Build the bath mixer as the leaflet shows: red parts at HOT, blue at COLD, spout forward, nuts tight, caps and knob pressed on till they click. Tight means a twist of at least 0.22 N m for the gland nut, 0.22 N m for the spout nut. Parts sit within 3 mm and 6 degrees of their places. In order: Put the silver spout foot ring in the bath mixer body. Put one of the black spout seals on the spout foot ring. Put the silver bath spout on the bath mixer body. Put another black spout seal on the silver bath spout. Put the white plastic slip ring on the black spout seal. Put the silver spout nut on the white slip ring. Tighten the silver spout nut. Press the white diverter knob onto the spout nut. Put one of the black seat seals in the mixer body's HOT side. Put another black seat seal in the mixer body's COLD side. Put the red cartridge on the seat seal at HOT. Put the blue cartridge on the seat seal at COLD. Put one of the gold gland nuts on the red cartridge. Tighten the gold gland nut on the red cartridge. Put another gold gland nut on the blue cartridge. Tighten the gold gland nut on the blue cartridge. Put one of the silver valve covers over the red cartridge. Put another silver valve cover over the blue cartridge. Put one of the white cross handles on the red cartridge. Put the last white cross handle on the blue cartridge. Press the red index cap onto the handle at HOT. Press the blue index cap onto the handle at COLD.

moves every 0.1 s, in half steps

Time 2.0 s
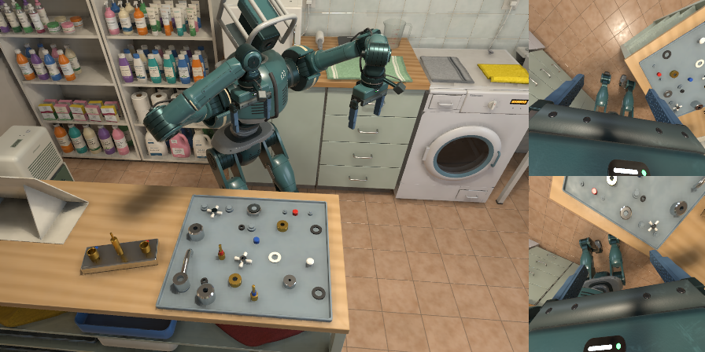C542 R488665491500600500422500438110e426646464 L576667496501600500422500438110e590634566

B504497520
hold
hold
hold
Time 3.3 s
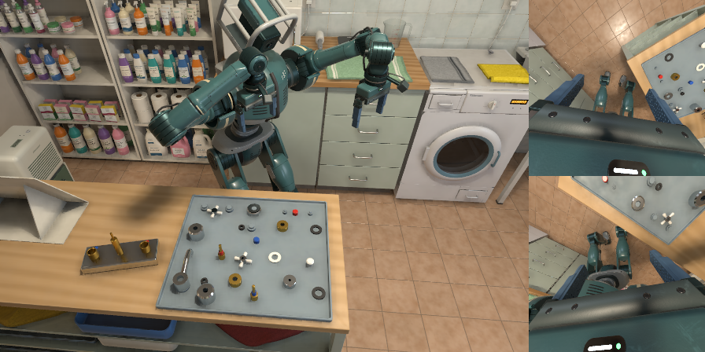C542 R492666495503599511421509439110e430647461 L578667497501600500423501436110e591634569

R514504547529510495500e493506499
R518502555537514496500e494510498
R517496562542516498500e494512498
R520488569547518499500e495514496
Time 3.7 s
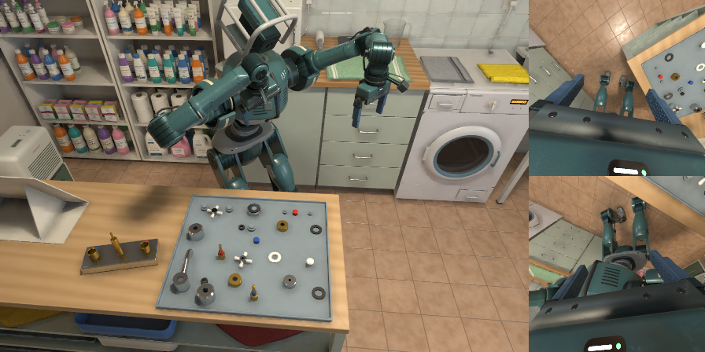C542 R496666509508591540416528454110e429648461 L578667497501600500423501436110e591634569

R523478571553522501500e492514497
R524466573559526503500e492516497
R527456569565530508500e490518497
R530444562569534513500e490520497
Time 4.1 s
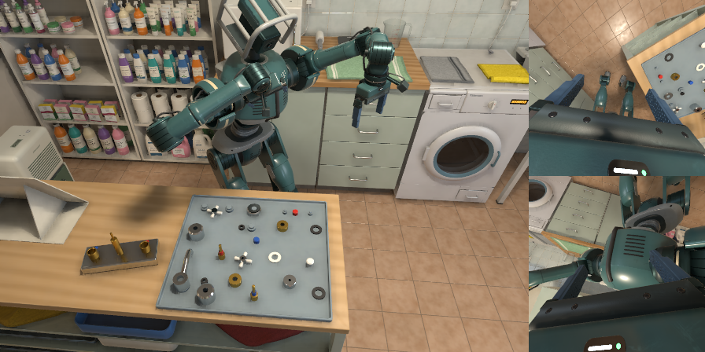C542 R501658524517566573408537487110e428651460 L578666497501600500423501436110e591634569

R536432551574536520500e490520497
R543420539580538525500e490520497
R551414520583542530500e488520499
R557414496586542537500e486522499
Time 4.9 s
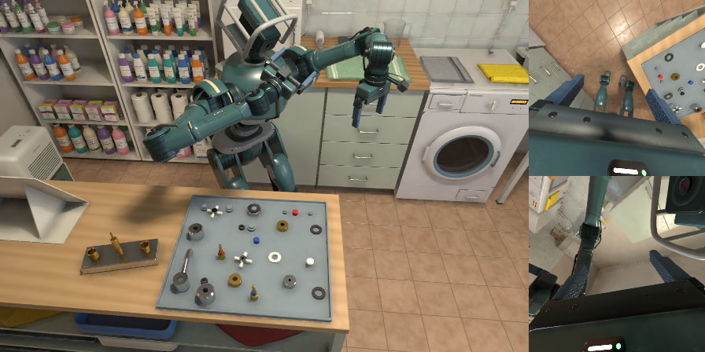C542 R527627519562479575428448545110e424660459 L578666497501600500423501436110e591634569

R578502388597540564500
R574534380599540568500
R564566380599542568500
R551596383598540569500
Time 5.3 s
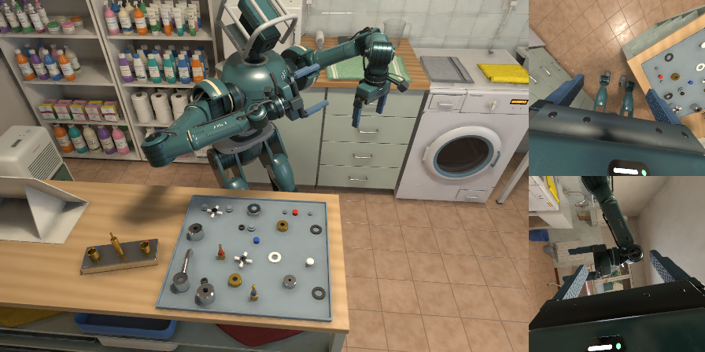C542 R543637494592478533477403500110e421665459 L578666497501600500423501436110e591634569

R534616392594540569500e486512504
R516624406591540566500e488514503
R498628422589542562500
R481624434584544558500
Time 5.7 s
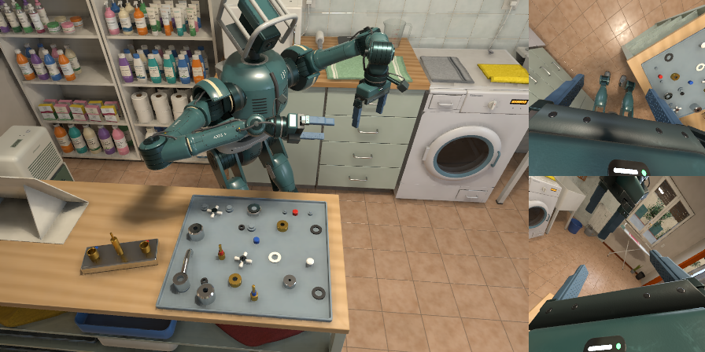C542 R545664474599515500512423438110e418668460 L578666497501600500423501436110e591633569

R466620446579546555500
R455616457576550552500
R445608470570550550500
R435600479561550548500e497512500
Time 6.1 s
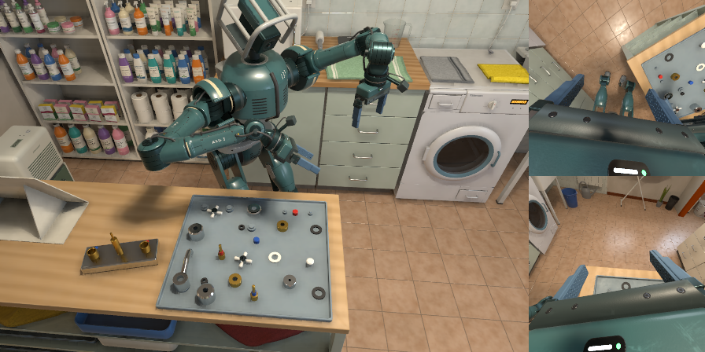C542 R534689465582556486502473404110e416669461 L578667497501600500423501436110e591633569

R427592489555550546500
R423584498551550545500
R421572504544548545500
R421560509538544542500e498510499
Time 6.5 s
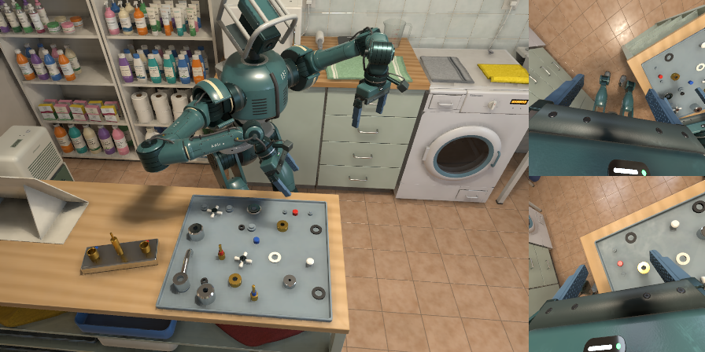C542 R520705465556582486473502404110e415671461 L578666497501600500423501436110e591634569

R422550512532542540500
R425540515526538538500
R429530516520534536500
R435524515517532534500
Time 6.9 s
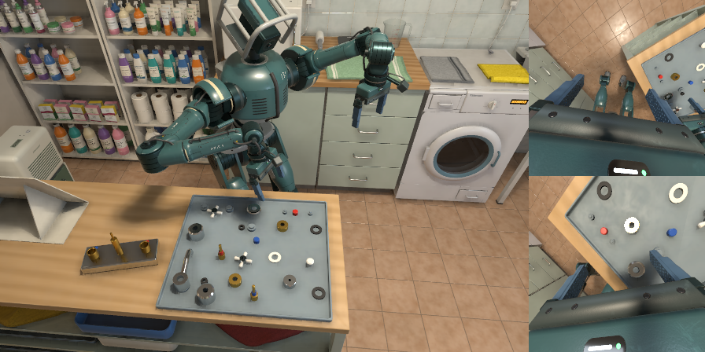C542 R501714468524597493442509419110e414672462 L578667497501600500423501436110e591634569

R442518513513528528500e501506498
R451512510511522524500e500508500
R459508511508518522500e500506500
R465504508506516518500
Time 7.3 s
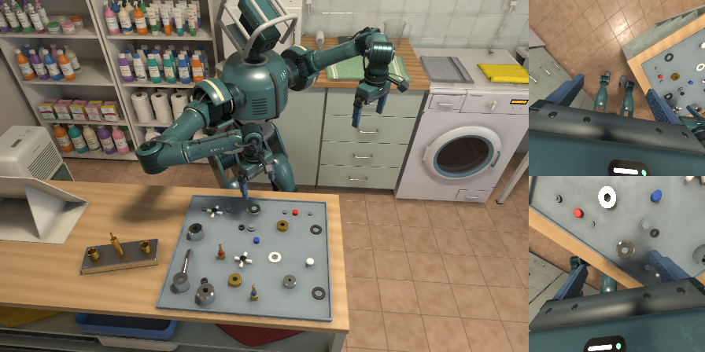C542 R492717471507600498429504430110e414673462 L578667497501600500423501436110e591634569

R475504506504510514500
R485502503503506510500
R493500502
hold
hold
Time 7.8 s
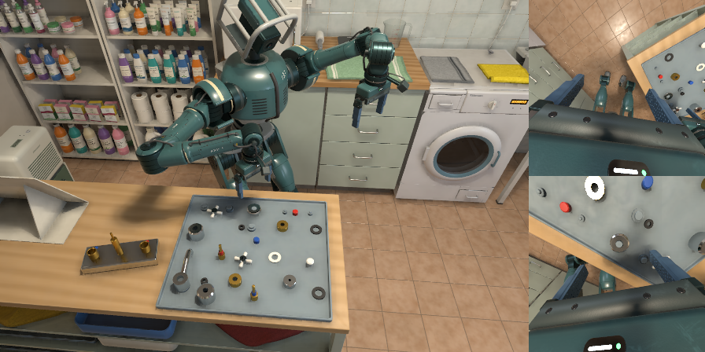C542 R488717472500600500425500434110e414673462 L578666497501600500423501436110e591634569

R490516497500500500460
R481532492500500500460
R485548496500500500460
R494558498500500500468
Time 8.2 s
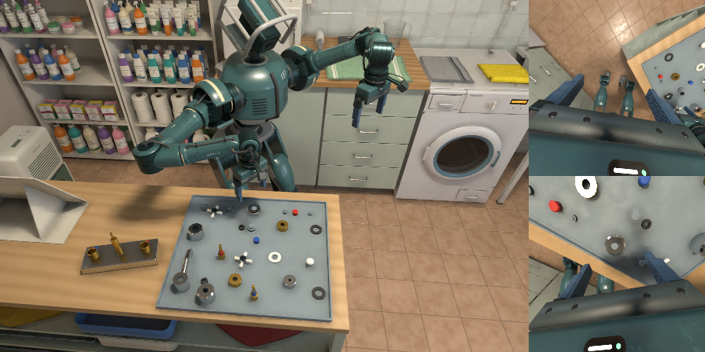C542 R485724471500600500425500434089e411675463 L578666497501600500423501436110e591634569

R500562500
R500560500
R499558502
R500550500
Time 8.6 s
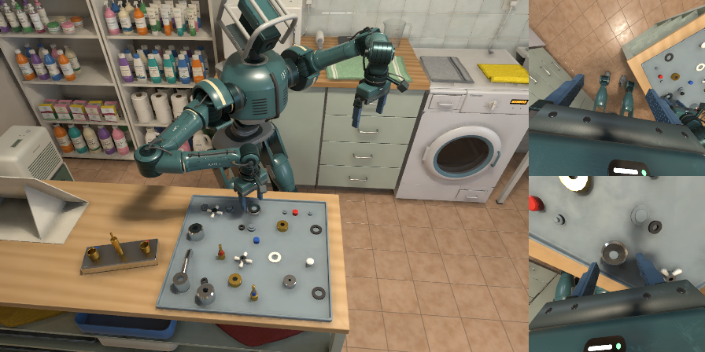C542 R485737470500600500425500434066e410679464 L578666497501600500423501436110e591634569

R502536501
R502522501
R500510500
hold
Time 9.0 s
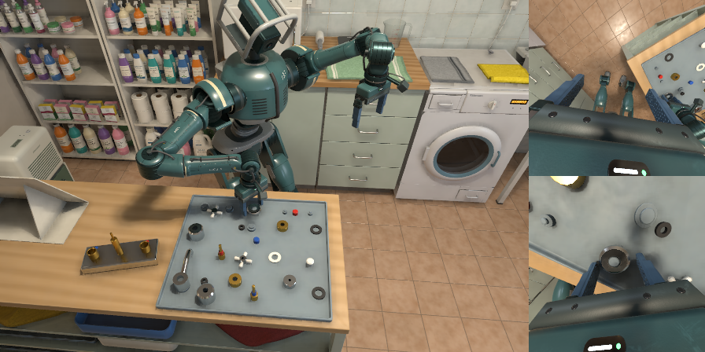C542 R485743471500600500425500434066e410681464 L578667497501600500423501436110e591634569

hold
R500500500
R500500500500500500470
hold
hold
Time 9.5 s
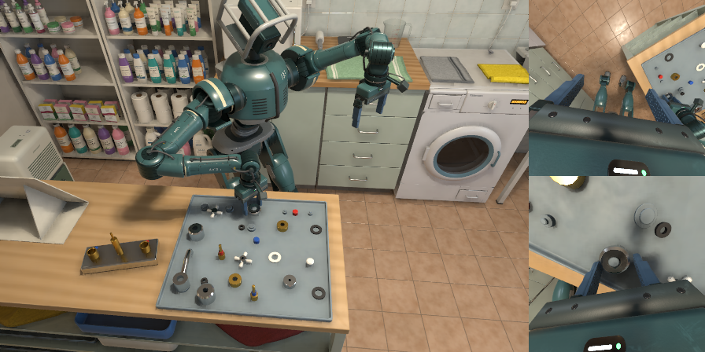C542 R485743471500600500425500434053e410681464 L578667497501600500423501436110e591634569

hold
hold
hold
R497496498
R495478496
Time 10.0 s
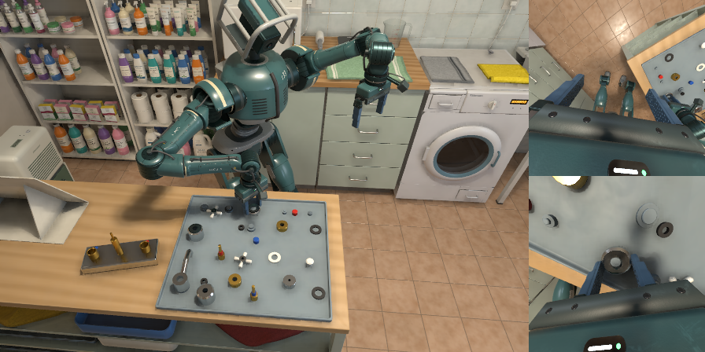C542 R485743471500600500425500434049e410681464 L578667497501600500423501436110e591634569

R486454492500502500500
R458446479500508500500
R430450466500512500500
R414460458500514500500
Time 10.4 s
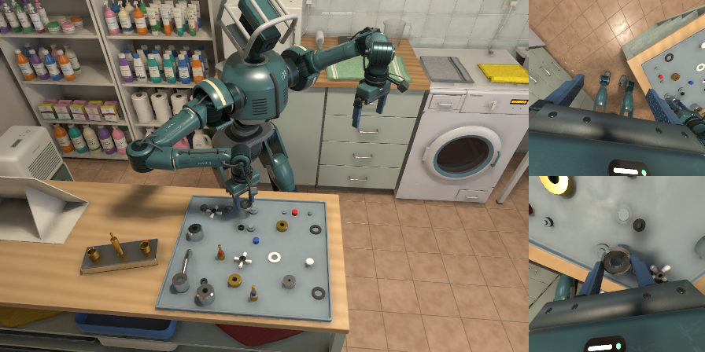C542 R477732466501600500422500438049e401676470 L578667497501600500423501436110e591634569

R408468456502514501500
R408472456500514503500
R406472454499514502500
R406472454500514500500
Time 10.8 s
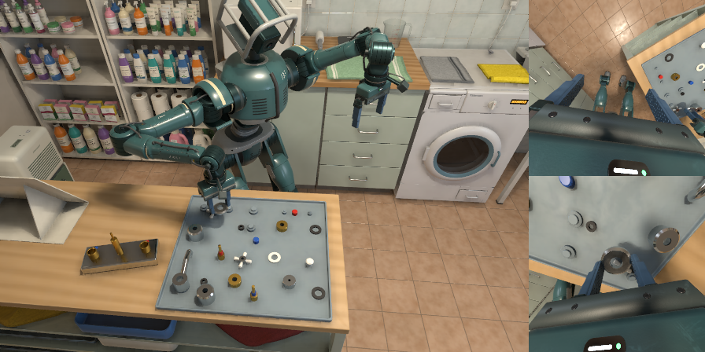C542 R456726456500600500416500446049e386671484 L578667497501600500423501436110e591634569

R406472454500514500500e461494556
R407472453499514502500
R407472453499516502500
R406472454499516502500
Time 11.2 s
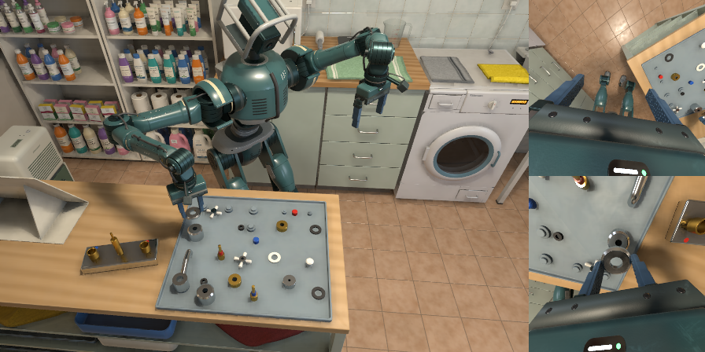C542 R438720447500600500411500455049e379670495 L578667497501600500423501436110e591634569

R405472453500514500500
R406472454500514500500
R407472453499514502500e495504509
R406472454499514502500
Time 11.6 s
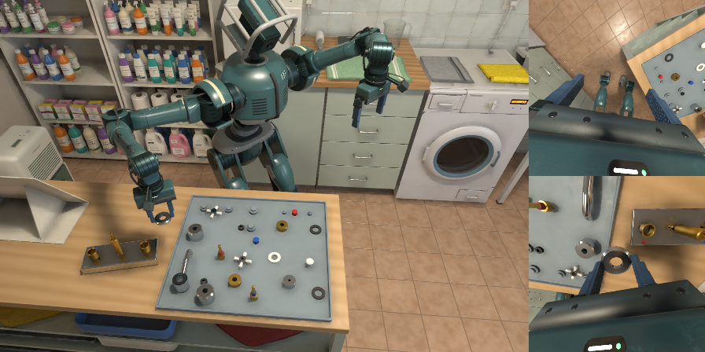C542 R415713436501600500406501466049e377669500 L578667497501600500423501436110e591634569

R407472453499514502500
R406470451499514502500
R407472453499514502500
R412482456500514503500
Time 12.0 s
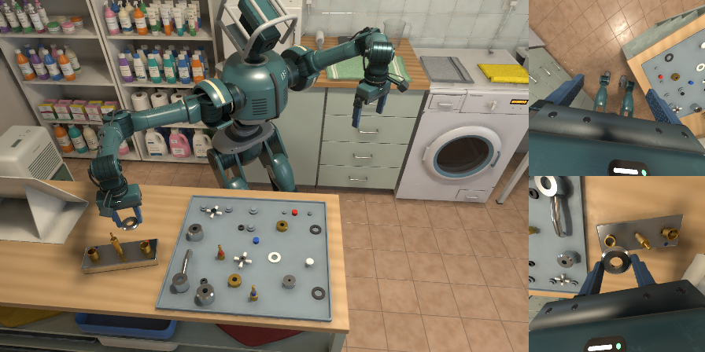C542 R394707425501600500403501477049e378669497 L578666497501600500423501436110e591634569

R422492459500514503500
R450508473499508502500
R478520486
R494518495
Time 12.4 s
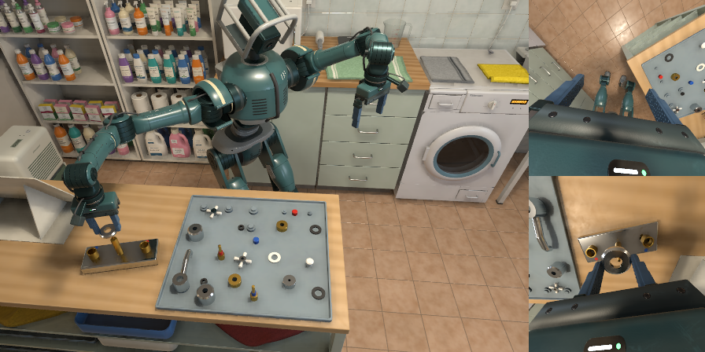C542 R382708420500600500401500483049e380669493 L578666497501600500423501436110e591634569

R500510497
hold
R503502500
hold
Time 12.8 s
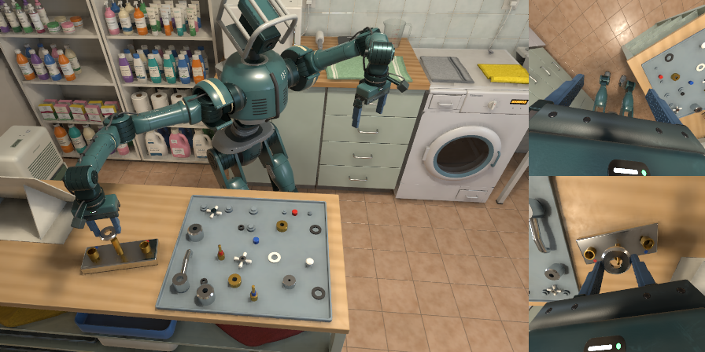C542 R382710419500600500402500483049e380669493 L578666497501600500423501436110e591634569

hold
hold
R497504513
R494512523
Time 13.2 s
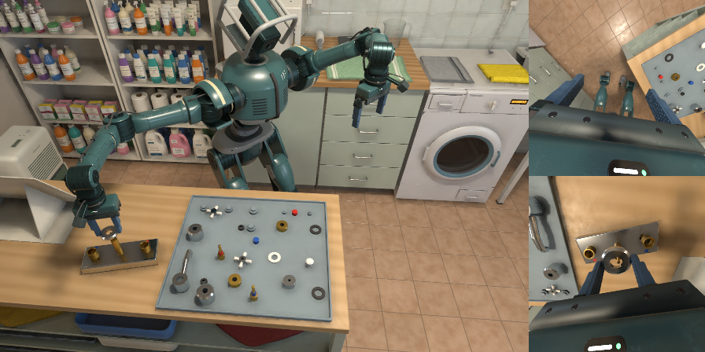C542 R382710420500600500402500483049e380669494 L578667497501600500423501436110e591634569

R495526519
R500540510e493506512
R500540503e496510505
R500534500
